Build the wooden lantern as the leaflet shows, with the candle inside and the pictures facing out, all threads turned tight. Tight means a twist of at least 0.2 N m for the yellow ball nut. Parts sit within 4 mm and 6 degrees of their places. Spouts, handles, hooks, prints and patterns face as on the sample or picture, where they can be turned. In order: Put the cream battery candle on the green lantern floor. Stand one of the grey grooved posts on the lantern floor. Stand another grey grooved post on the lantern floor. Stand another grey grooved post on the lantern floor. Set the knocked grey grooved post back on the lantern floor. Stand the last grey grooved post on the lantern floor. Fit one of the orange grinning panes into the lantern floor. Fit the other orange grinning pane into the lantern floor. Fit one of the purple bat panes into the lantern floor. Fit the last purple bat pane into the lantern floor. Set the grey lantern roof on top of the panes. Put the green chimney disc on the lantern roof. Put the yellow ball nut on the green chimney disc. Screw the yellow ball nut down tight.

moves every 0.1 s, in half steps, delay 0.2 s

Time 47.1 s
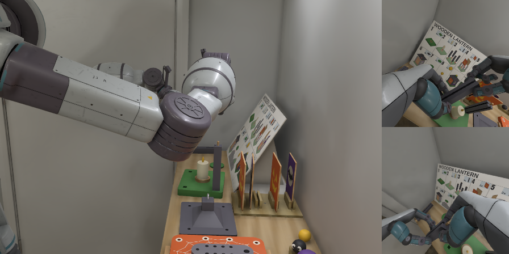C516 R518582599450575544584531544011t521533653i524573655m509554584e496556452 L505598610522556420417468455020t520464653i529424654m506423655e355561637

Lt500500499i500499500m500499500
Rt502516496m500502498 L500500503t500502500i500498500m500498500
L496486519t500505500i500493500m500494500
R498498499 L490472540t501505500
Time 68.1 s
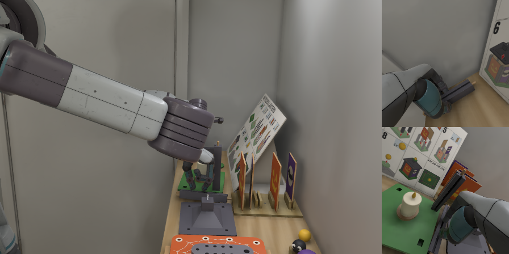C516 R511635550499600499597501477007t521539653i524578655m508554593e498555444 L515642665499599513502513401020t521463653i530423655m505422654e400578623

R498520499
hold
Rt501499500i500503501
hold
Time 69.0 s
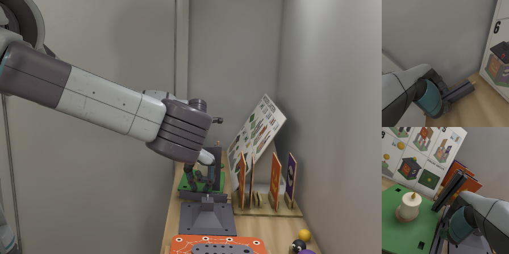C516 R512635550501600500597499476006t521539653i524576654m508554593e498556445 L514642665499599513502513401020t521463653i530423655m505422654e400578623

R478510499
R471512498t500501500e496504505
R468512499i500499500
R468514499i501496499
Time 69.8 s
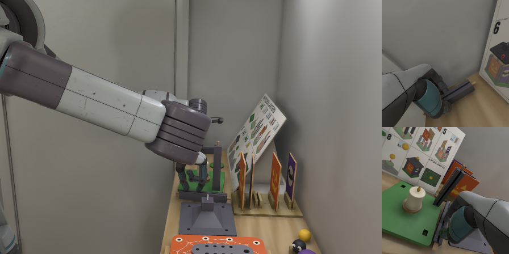C516 R505635551502600500597498477009t522539654i523581656m508554593e497557446 L514642665499599513502513401020t521463653i530423655m505422654e400578623

Ri500496499
hold
hold
Ri500501500
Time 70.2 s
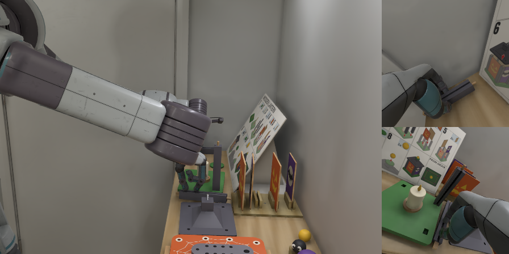C516 R505635551501600500597499477005t522539654i524574654m508554593e497557446 L515641665499599513502513401020t521463653i530423655m505422654e400578623

Ri499502500
Ri499503501
Rt499499499i499504501
hold
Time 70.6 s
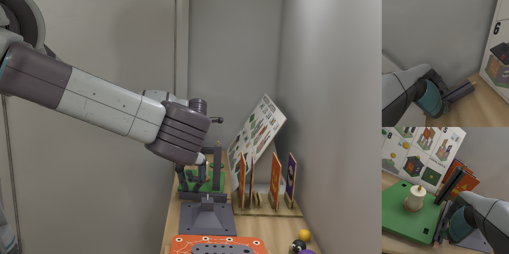C516 R505636551500600500597500477005t522539654i524574654m508554593e497557446 L515641665499599513502513401020t521463653i530423655m505422654e400578623

Ri499505501
R500504497i499505501
R501496498500500500500t500500501i498506502
R506494509
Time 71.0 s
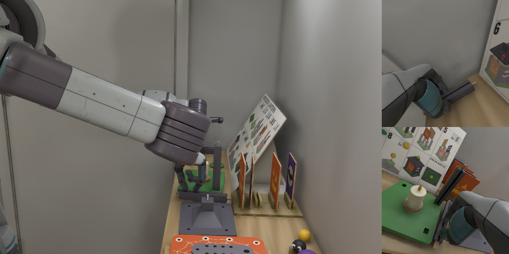C516 R505636551500600500597500477006t521538653i524574654m508554593e497557446 L515641665499599513502513401020t521463653i530423655m505422654e400578623

R510498527500498500500i499502500
R507506530i500499499
R501514516
R500514503i500499500
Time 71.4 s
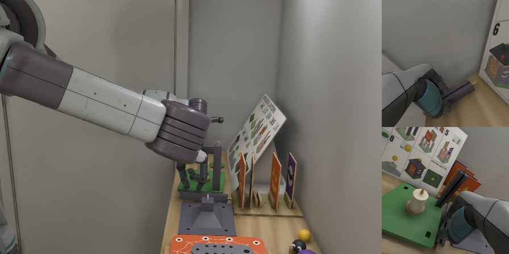C516 R506635554500600500597500477009t521538654i523579655m508554593e497557448 L515641665499599514502514401020t521463653i530423655m505422654e400578623

L500500497
R499508494500498500500
R497510490500494500500e506494489
R497514488500490500500
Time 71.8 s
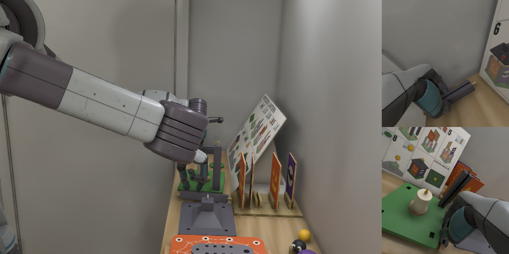C516 R506636555500600500597500478008t521538654i523578655m508554593e496558450 L515641665499599513502513401020t521463653i530423655m505422654e400578623

R496516485499488502500t500501499 Lt501478493i499516494m501507497
R497520480499488502500
R497522478499486502500
R494522475499486502500
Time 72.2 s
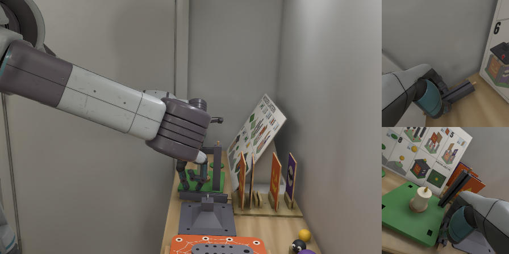C516 R506636554501600500599499485007t522539653i524577655m508554593e497556447 L514641665499599513502513401020t520463653i529423654m506422654e400578623

R494524475499488502500
R496524479498492503500t500502500i500499500
Rt500506499i501495499m500500497
Rt499509498i501491498m500499496
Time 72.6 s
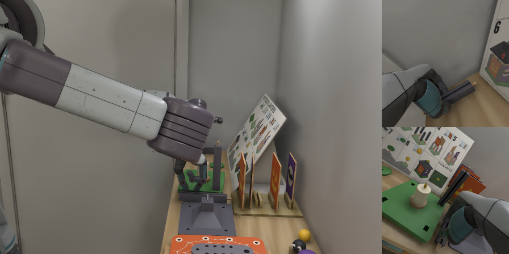C516 R505636551502600501600498494005t523539653i524576654m508554593e498555442 L514642665499599513502513401020t520463653i529424654m506422654e400578623

Rm500500496
Rt499504499i500496499m500500496
Rt499500501i499502501m500500496
Rt499495502i499506502m500500496
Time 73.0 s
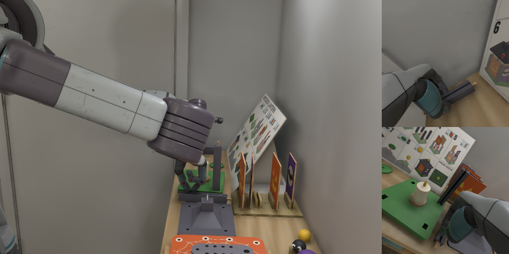C516 R505636550501600500600499495000t523547651i525567652m509554588e499555441 L514642665499599513502513401020t520463653i529424654m506422654e400578623

R501514496i499507502m500500497
R501502498500500500500t498493502i498508502m500501499
R502500507500504500500t498492502m500500502
R505502516500512500500i499506502m500500503e494502528
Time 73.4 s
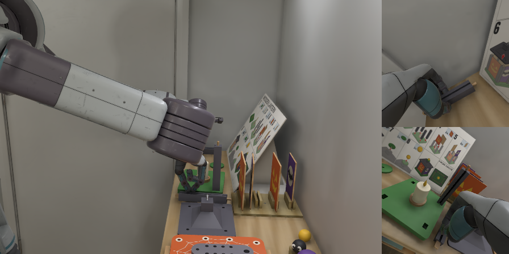C516 R504636550500600500600500495000t523548651i525568652m509554584e499555441 L514642665499599513502513401020t520463653i529424654m506422654e400578623

R504508518499514502500i499504501m500500504
R500516510499510502500t500497501m500500503 Lt503477493i500515495
R497522500t500495501i500502500m500500503
R496526495t500493502m500500503
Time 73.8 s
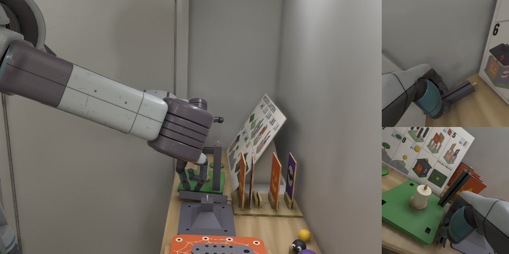C516 R506636553499600500599501488001t521543652i524576655m509554587e498555445 L515641665499599514502514401020t520463653i529424654m506422654e400578623

R494528491498498499500t500492502i500502500m500500503
R492522487498494499500m500500503
R492502487501492498500t499499500i499500500
R492500484502490501500t500501500
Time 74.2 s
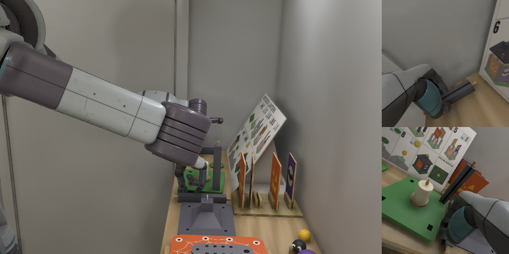C516 R505640552500600499599500487008t522538654i524578655m509554591e497558446 L515642665499599513502513401020t520463653i529424654m506422654e400578623

R494502485t500502500
R498500493500496500500
hold
hold
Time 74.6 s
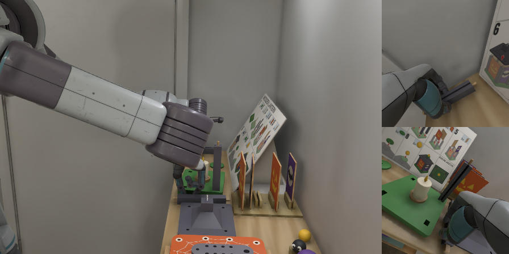C516 R503640549500600500600500493008t522538654i523578655m509554592e498557441 L515641665499599513502513401020t520463653i529424654m506422654e400578623

hold
hold
hold
hold
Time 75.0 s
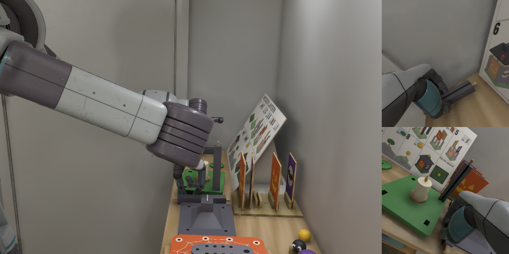C516 R504640549500600500600500494007t522539654i523577655m509554593e498557441 L515641665499599513502513401020t520463653i529424654m506422654e400578623

hold
R500504500
hold
hold
Lt504477493
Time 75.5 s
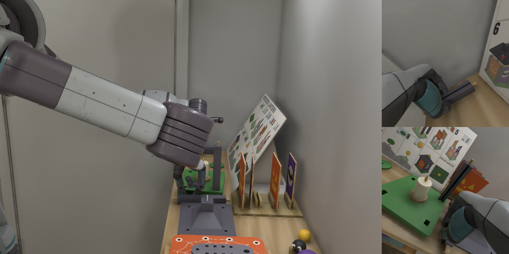C516 R504640549500600500600500494007t522539654i523577655m509554593e498557441 L515641665499599513502513401020t520463653i529424654m506422654e400578623

hold
R499496502t500498499i500502500 L500496497
R499472504t499494500i499506500e508482506 L499476492501500498500
R503444502502500501500t500491500i499509500e514468498 L497454480503502492500
R519424482504498508500t500489500i499510500e520458463 L494432465506504482500
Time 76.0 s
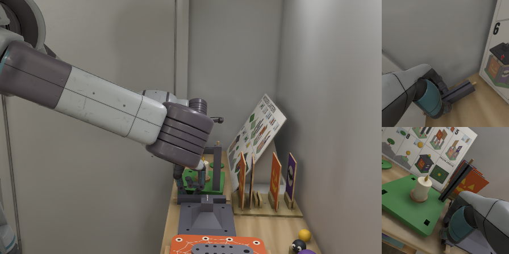C516 R504640550500600500600500494007t522538653i523578655m509554593e498557441 L515641665499599513502513401020t521463653i529424654m506423654e400578623

R530422453505498514500t500489500i499511500e524456425 L487422448509504472500
R539424434508496516500t500489500i499511500e522456404 L483420430511506466500
R541428428508496516500t500491500i499509500e515458396 L481430418512506464500
R543428430507496518500e510456400 L480442410509506464500
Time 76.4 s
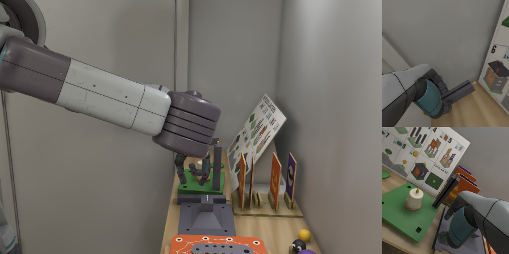C516 R507626546495600502600505495025t521527653i522590655m509554593e502549434 L514628658512598518502517402020t521463653i529424654m506423654e392576627

R543424440507496518500e506456409 L480450407509506464500
R542418464507496518500e505456436 L478456406509506464500
R540414493507496518500e507458470 L479458402508506463500
R534420535508496516500e509464514 L479458402508506463500
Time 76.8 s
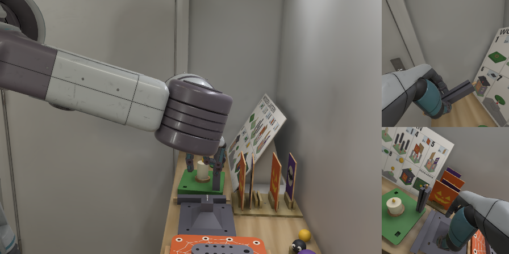C516 R515610532484598507599517498038t521518653i521598655m509554593e504539413 L511614640538589524503525403020t521463653i529424654m506423654e379575630

R526434569506496515500e512474551 L479460404509504462500
R517446590505496516500e511482576 L481460406509504462500
R512454597505496516500e508488583 L482460411506506465500
R511458598506496515500e502490587 L487462428504506471500
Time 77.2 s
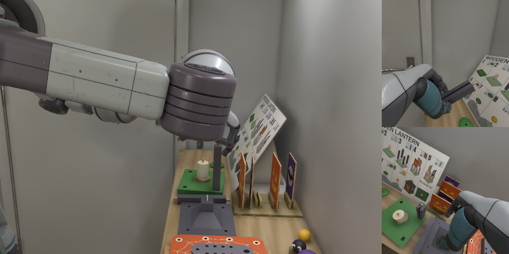C516 R522593537472595512596528502038t521518653i521598655m509554593e506532414 L507604619562574527507530405020t521463653i529424654m506423654e371579627

R508462599508496513500e498490589 L491470448504504478500
R508466599508498513500e494492591 L496484472502502487500
R507468600506498515500e490492593 L498496489
R508470603506496515500e487490598
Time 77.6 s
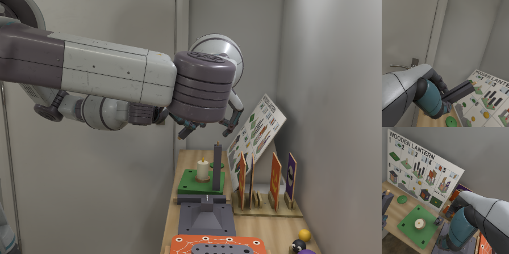C516 R524584558460590514592539507038t521518653i521598655m509554593e507529433 L504595604577558528511532406020t521463653i529424654m506423654e369584623

R508468603508496513500e481488598
R506470599508498513500e480470597
R505470594508498513500e479442592
R506474575506498509500e480442577
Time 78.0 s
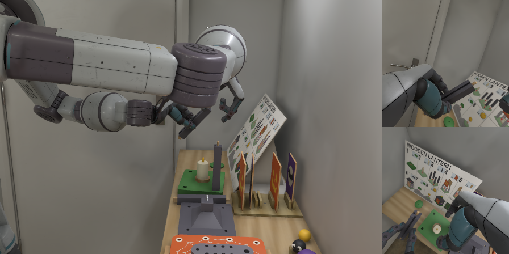C516 R525577580449584517586550511038t521518653i521598655m509554593e504527454 L504594603578556528511531406020t521463653i529424654m506423654e369585623

R506482552504500505500e482468557
R504492528502500504500e490490530
R503498510e496498512 L501500498
hold
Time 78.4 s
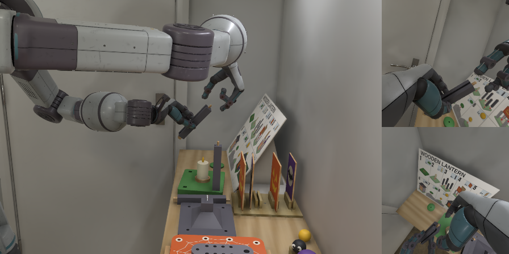C516 R525571596442579518581556514038t521518653i521598655m509554593e499517471 L504594603578556528511531406020t521463653i529424654m506423654e369585623

hold
R500502500
hold
hold
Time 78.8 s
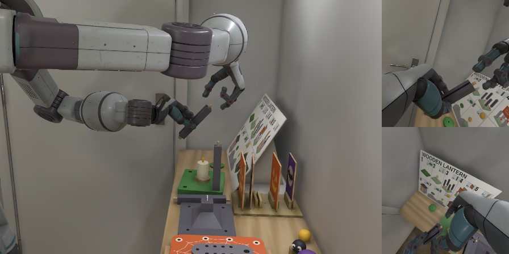C516 R526571598441579519581557515038t521518653i521598655m509554593e499517473 L504594603578556528511531406020t521463653i529424654m506423654e369585623

hold
hold
hold
hold
R499498502
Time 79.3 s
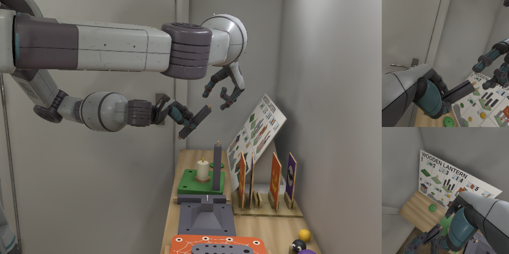C516 R526571598441579519581557515038t521518653i521598655m509554593e499517473 L504594603578556528511531406020t521463653i529424654m506423654e369585623

hold
R500498500
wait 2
R500502500t500502500
R493516502504496501500t500506500i500496500
R485532506506494502500t500506500i500495500
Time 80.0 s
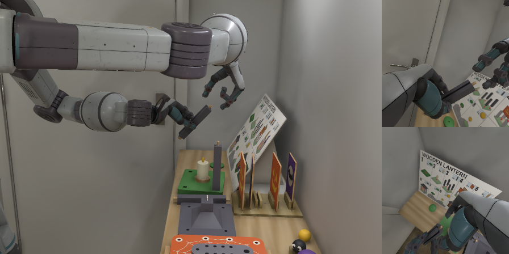C516 R526571598441579519581557515038t521518653i521598655m509554593e499517473 L504594603578556528511531406020t521463653i529424654m506423654e369585623

R480540507t500505500i500495500
R477534508t500504500i500495500 Li501515495m500506498
R476530509t500503500i501495500
R478528506t500503500i501495500
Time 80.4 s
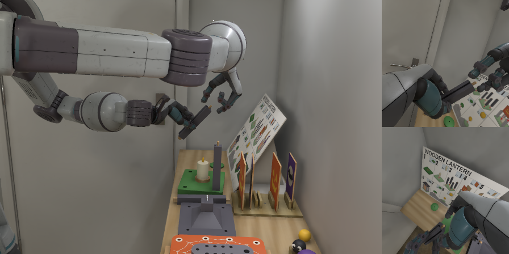C516 R523576599440578519580557518030t521524653i521594655m509554593e499521472 L504594603578556528511531406020t521463653i529424654m506423654e369585623

R486516505t500504500i500495500
Rt500504500i500495500
R500502500t500504500i500495500
Rt500504500i501495500
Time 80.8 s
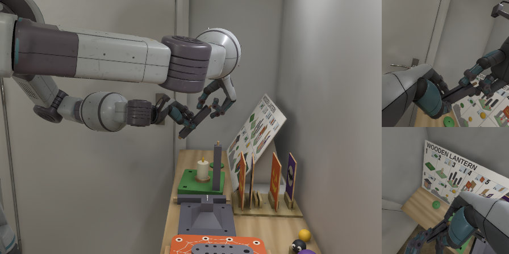C516 R519581600440578519580557519023t521527653i522588655m509554593e498525472 L504594603578556528511531406020t521463653i531424654m506422654e369585623

R500500500500498500500t500504500i501495500
R500498500t500505500i501495500
Rt500505500i500495500
Rt500505500i500495500
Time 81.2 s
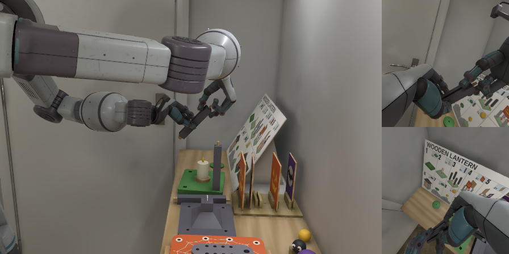C516 R519582600440578519580557519016t521532653i523582655m509554593e498525473 L504594603578556528511531406020t521463653i531424654m506422654e369585623

Rt500501500i500499500
Rt501505498i501495498m500500499
Rt501511497i502490497m500500496
Rt501515496i502487496
Rm500500496
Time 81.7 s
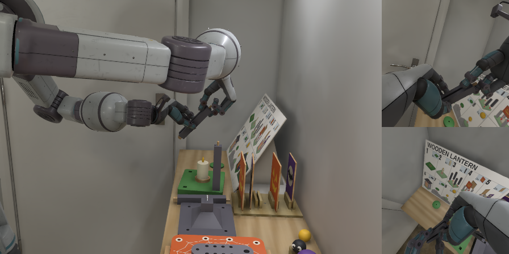C516 R519581600440578519580557519010t522536653i524578655m509554592e498525473 L504594603578556528511531406020t521463653i531424654m506422654e369585623

Ri502487496m500500496 Lt504477493i498514495
Rm500500496 Lt503482495i499511496m500505498
Rm500500496 Lt501494499i500504499m500502500
L498498499t500501500i501500500m500499500
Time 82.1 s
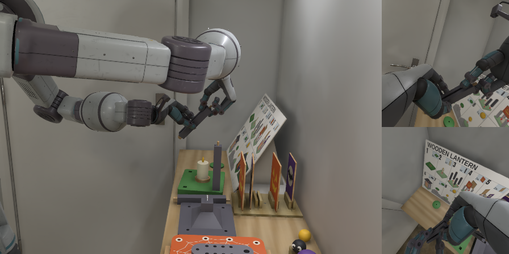C516 R519581600440578519580557519009t522537653i524577654m509554586e498525473 L504594603578556528511531406020t521463653i530424654m506422654e369585623

Rm500500496 Li501499500
Li500499500m500499500
Rm500500497 Lt500500499i500499500m500499500
Rm500501498 L496498499t500502500i500497500m500497500
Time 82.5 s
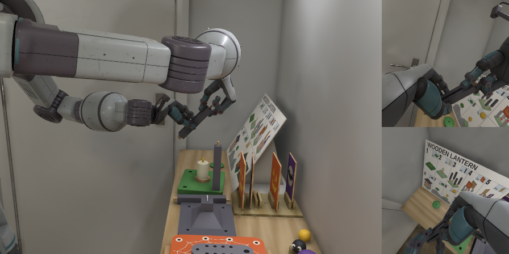C516 R519581600440578519580557519009t521537653i524577654m509555582e498525473 L504594603578556528511531406024t521466653i531422655m506421654e369585623

L476484492t500505500i500493500m500494500
R500502500501498498500 L453470482t501504500i499494500m500495500
R503504500499490494500 L431474468t501502500e465480514
R507508498497478488500 L423492460t501499500i499499500e461486508
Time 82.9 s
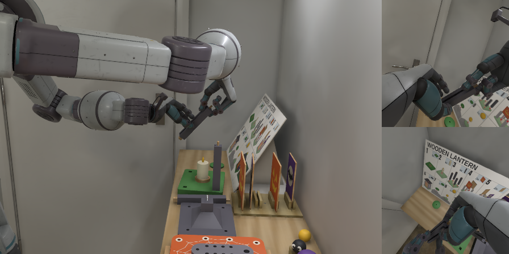C516 R519582600440578519580557519009t521537653i524577654m509555579e498525473 L501592601578556527511531406032t520469653i531417655m506417654e367584623

R511510498498470483500 L437538458e463508490
R512514497496468482500 L460582460e469532472
R515512496499466482500 L476604459e473542462
R515510496500466480500 L476602459e476540462
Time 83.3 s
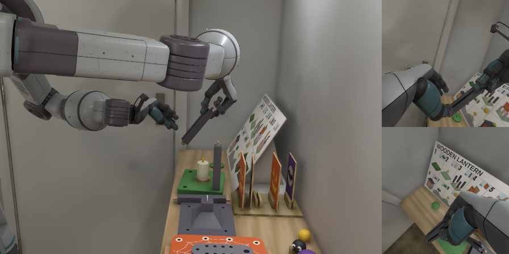C516 R520584599445583508580550532009t521537653i524577654m509556579e498524474 L486595593578556527511531406034t521469653i530415655m506415654e360582624

R515508494502466481500 L476580465e478530469
R512508494502466481500 L476558472e481520478
R512508494503466482500 L485532484
R512512494503466482500 L492516494
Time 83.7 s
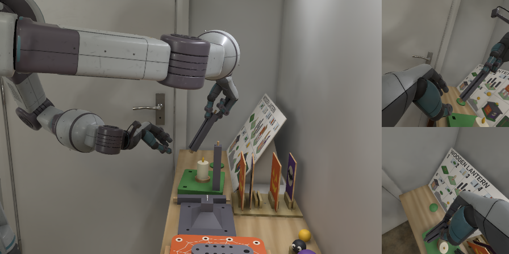C516 R524586598457590495576539552009t521537653i524577654m509556579e498523475 L482613586578556528511531406033t521469653i530415655m506415654e354590617

R514510495506466482500t503513496m500500499e508500479
R512508494508466483500
R512510491508466483500
R512512491509466484500
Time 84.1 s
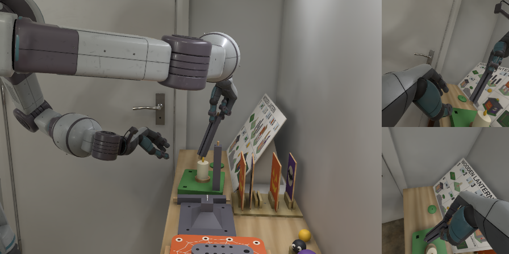C516 R528589596474596489563526574009t522537653i524577654m509556579e499523471 L480616584578556528511531406033t521469653i530415655m506415654e353592615

R509512494511466486500
R508514493511468486500
R505516494512466487500
R506518495512466487500e506520469
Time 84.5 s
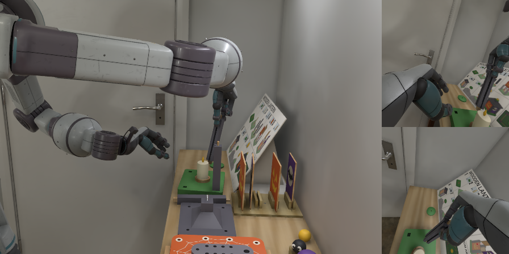C516 R530592595488599491545514588009t522537653i524577654m509556578e501527465 L480616584578556528511531406033t521469653i530415655m506415654e353592615

R505520494514466488500
R501522496513468490500
R501524496512474491500
R500520497509482494500
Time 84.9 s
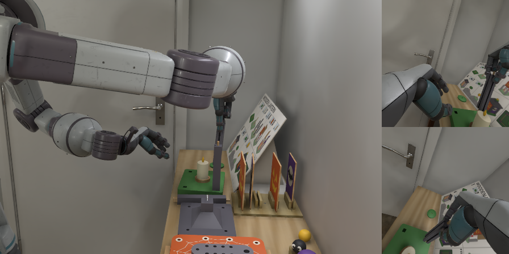C516 R532595594497600498525503597009t522537653i524577654m509556578e502531460 L480616584578556528511531406033t521469653i530415655m506415654e353592615

R500514500505490496500
R500506500503496500500
hold
hold
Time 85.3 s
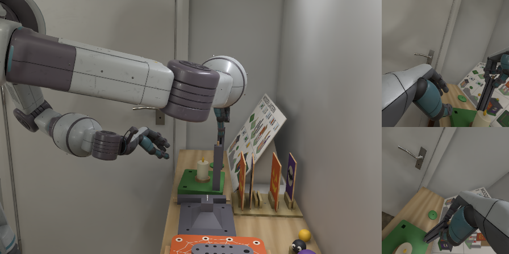C516 R532599594502600503513497599009t522537653i524577654m509556578e502537457 L480616584578556528511531406033t521469653i530415655m506415654e353592615

hold
hold
hold
R497502500501500498500
R492502501504500495500
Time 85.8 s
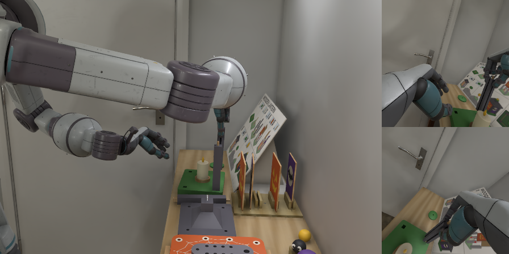C516 R532599594501600503513496599009t522537653i524577654m509556578e501537457 L480616584578556528511531406033t521469653i530415655m506415654e353592615

R493504500
R498504499
hold
R499504502
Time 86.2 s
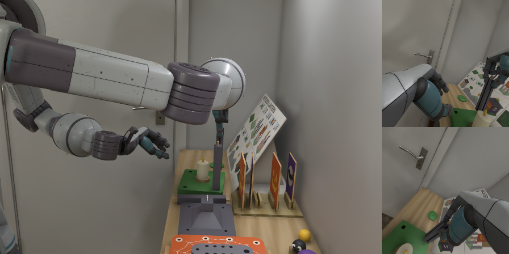C516 R531600594503600505513495599009t522537653i524577654m509556578e502538455 L480616584578556528511531406033t521469653i530415655m506415654e353592615

R499506502
R500508500
R500508500
R500508500
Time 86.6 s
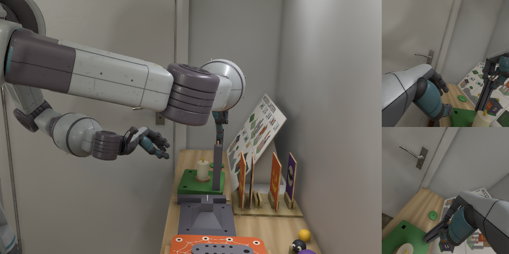C516 R531601594503600505513495599009t522537653i524577654m509556578e501539455 L480616584578556528511531406033t521469653i530415655m506415654e353592615

R500510500
R503512500
hold
hold
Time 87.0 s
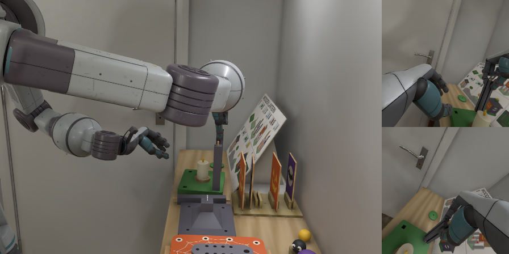C516 R531601594503600505513494599009t522537652i524577654m509556578e501539456 L480616584578556528511531406033t521469653i530415655m506415654e353592615

hold
R501498498
R501488498
R502486501e504484498
R502488501
hold
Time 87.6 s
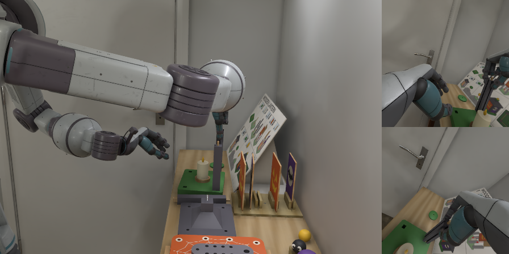C516 R531601594503600505513495599009t522537652i524577654m509556578e501539455 L480616584578556528511531406033t521469653i530415655m506415654e353592615

R498502499500500500500
hold
hold
hold
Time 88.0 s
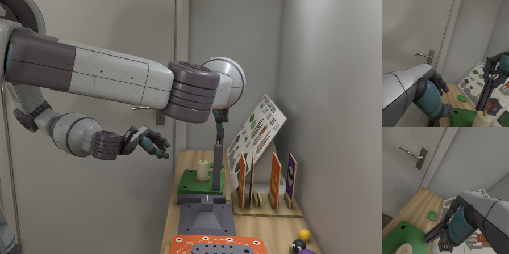C516 R531599594503600505513495599009t522537652i524577654m509556578e502537455 L480616584578556528511531406033t521469653i530415655m506415654e353592615

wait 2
R500500500501502498500
R500502500
R500504500
R500506500
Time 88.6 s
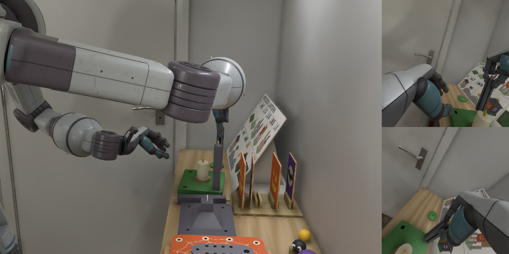C516 R531599594504600505513494599009t522537652i524577654m509556578e502537455 L480616584578556528511531406033t521469653i530415655m506415654e353592615

hold
R500506500
R500508500
R500512500
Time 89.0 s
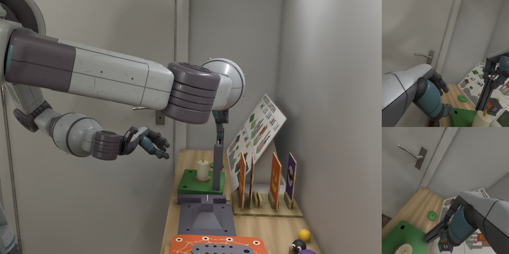C516 R531600594504600506514494599009t522537652i524577654m509556578e502537455 L480616584578556528511531406033t521469653i530415655m506415654e353592615

R500510500
R500508500
hold
hold
